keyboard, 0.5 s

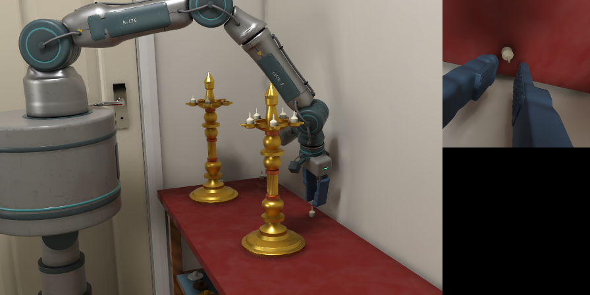R 238 465 1379, 5 96 28, -40 -23 89, 24. Base. Camera 520, -1 22 97, 100 3 0

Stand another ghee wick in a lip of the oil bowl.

> d2 f16 w3
